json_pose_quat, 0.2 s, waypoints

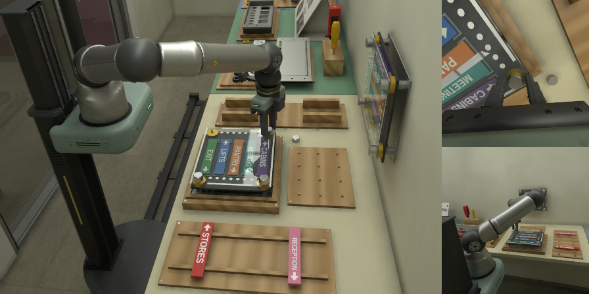R 550 -34 75, 1 0 -100, 49 87 0, 34. Base. Camera 608 -1093 786, -15 79 -59, 99 14 -7
{"arm": {"position": [0.550, -0.034, 0.075], "rotation": [0.003, 0.251, 0.968, 0.002], "gripper": 0.034}, "base": [0.000, 0.000, 0.000]}

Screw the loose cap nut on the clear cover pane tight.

{"arm": {"position": [0.550, -0.035, 0.075], "rotation": [0.002, 0.019, 1.000, 0.002]}}
